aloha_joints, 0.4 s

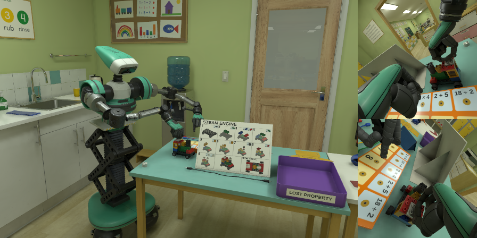R joints 77 4 -85 91 32 -83 74, 481 149 106, 1 0 -100, 98 22 1, 0, tips 17 40 106, 19 50 107, 7 46 61, -10 42 55, -22 42 50. L joints 21 80 -26 100 136 -39 -65, 502 303 140, 20 -36 -91, -63 67 -40, 0, tips 21 -44 80, 17 -47 124, 6 -44 75, -10 -40 66, -22 -38 60. Torso joints 221. Base. Camera 1620 -1143 655, -64 73 -23, 75 66 1
[0.366, 1.405, -0.449, 1.752, 2.369, -0.688, -1.128, 0.00, 0.021, -0.044, 0.080, 0.017, -0.047, 0.124, 0.006, -0.044, 0.075, -0.010, -0.040, 0.066, -0.022, -0.038, 0.060, 1.337, 0.073, -1.480, 1.594, 0.557, -1.444, 1.287, 0.00, 0.017, 0.040, 0.106, 0.019, 0.050, 0.107, 0.007, 0.046, 0.061, -0.010, 0.042, 0.055, -0.022, 0.042, 0.050, 0.221, 0.000, 0.000, 0.000]

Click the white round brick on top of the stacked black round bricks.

[0.367, 1.404, -0.450, 1.752, 2.367, -0.688, -1.127, 0.00, 0.021, -0.044, 0.080, 0.017, -0.048, 0.124, 0.006, -0.043, 0.075, -0.010, -0.040, 0.067, -0.022, -0.038, 0.060, 1.353, 0.072, -1.458, 1.605, 0.575, -1.468, 1.275, 0.00, 0.018, 0.041, 0.105, 0.020, 0.050, 0.107, 0.007, 0.045, 0.066, -0.010, 0.042, 0.059, -0.021, 0.041, 0.053, 0.222, 0.000, 0.000, 0.000]
